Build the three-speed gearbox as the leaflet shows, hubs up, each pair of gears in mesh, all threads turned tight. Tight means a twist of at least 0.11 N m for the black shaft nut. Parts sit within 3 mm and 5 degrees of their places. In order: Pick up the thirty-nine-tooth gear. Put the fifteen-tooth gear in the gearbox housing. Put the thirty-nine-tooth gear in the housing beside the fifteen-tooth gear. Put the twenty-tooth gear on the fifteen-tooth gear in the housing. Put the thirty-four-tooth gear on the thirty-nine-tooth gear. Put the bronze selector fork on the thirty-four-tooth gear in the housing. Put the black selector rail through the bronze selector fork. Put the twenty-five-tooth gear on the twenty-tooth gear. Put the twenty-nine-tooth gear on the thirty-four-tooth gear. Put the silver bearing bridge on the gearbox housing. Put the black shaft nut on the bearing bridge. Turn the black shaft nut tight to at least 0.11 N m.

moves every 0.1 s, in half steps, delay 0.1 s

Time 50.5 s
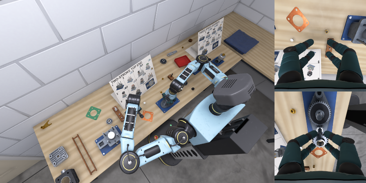C562 R574734355499600499561500421014t520486628i519516629m481520630r481480630e630683408 L505721321500600500424500435031t518524631i519477631m481476631r481524631e502670245

hold
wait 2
R502510502
R502520502
R502524502
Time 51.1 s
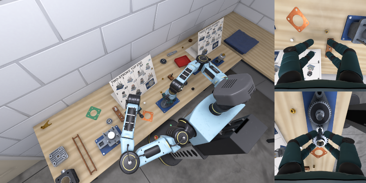C562 R574735355499600499561500421014t520486628i519516629m481520630r481480630e630684408 L505721321500600500424500435031t518524631i519477631m481476631r481524631e502670245

R502524500
R502524500
R502528500
R502538500
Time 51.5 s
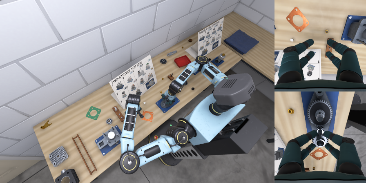C562 R574740355499600499561500421014t520486628i519516629m481520630r481480630e630686408 L505721321500600500424500435031t518524631i519477631m481476631r481524631e502670245

R502550500
R504552500
R504546500
R502534500
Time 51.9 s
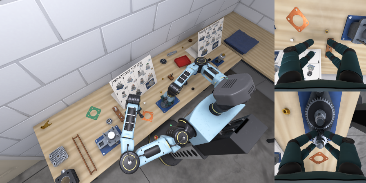C562 R574748355499600499562500421014t520486628i519516629m481520630r481480630e631689408 L505721321500600500424500435031t518524631i519477631m481476631r481524631e502670245

R504526500
hold
hold
R502502500
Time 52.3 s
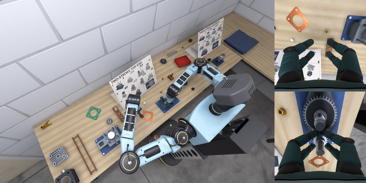C562 R574751355499600499561500421014t520486628i519516629m481520630r481480630e631691407 L505721321500600500424500435031t518524631i519477631m481476631r481524631e502670245

hold
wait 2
Rt499507498i500485494m500483494r500517494
Rt500501500i500501500m500501500r500501500
Rt500498500i500502500m500502500r500498500
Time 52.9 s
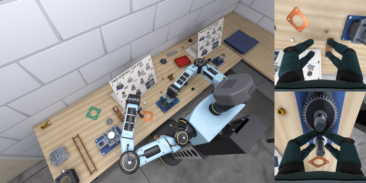C562 R574751355499600499561500421015t520485629i519517630m481520630r481478631e631691407 L505721321500600500424500435031t518524631i519477631m481476631r481524631e502670245

Rt500496500i500504500m500504500r500497500
Rt499490501i500508501m500506500r500493500
Rt499487501i500511501m500508500r500492500
Rt498489501i500510501r500493500
